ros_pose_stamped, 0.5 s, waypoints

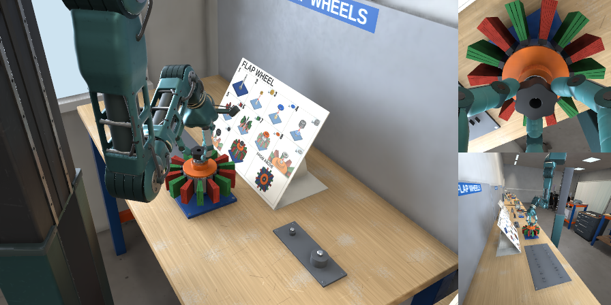R 178 302 146, -1 0 -100, -52 -85 0, 39, tips 0 -26 152, 25 14 152, -25 14 152. Base. Camera 244 -615 765, 1 83 -56, 100 -1 0
pose: {position: {x: 0.1778, y: 0.3023, z: 0.1461}, orientation: {x: 0.963, y: -0.269, z: -0.005, w: 0.000}}
gripper: {position: 0.0391}
thumb: {thumb_x: 0.0000, thumb_y: -0.0265, thumb_z: 0.1521}
index: {index_x: 0.0245, index_y: 0.0141, index_z: 0.1519}
middle: {middle_x: -0.0249, middle_y: 0.0144, middle_z: 0.1518}
base: {forward: 0.0000, left: 0.0000, turn_left: 0.000}

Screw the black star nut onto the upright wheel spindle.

pose: {position: {x: 0.1778, y: 0.3003, z: 0.1441}, orientation: {x: 0.851, y: -0.525, z: -0.005, w: -0.005}}
gripper: {position: 0.0247}
thumb: {thumb_x: 0.0000, thumb_y: -0.0107, thumb_z: 0.1458}
index: {index_x: 0.0047, index_y: 0.0028, index_z: 0.1425}
middle: {middle_x: -0.0060, middle_y: 0.0034, middle_z: 0.1428}
